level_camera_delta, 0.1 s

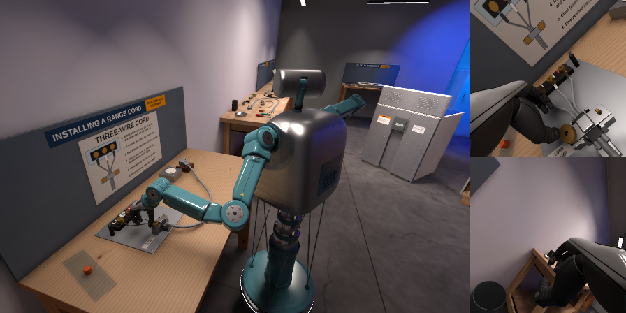R 439 591 1548, -45 76 47, -39 -64 66, 18, tips 17 23 106, 17 70 108, 6 44 75. L -344 659 696, 0 100 0, 96 0 -29, 38, tips 12 -19 124, 24 -72 126, 6 -72 125. Base. Camera 723, 2 45 90, 100 -4 0

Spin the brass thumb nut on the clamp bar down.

R500500500500500500501t500500500i500500500m500500500 L503499520500500500498t504498500i500499500m500500500 B500500500
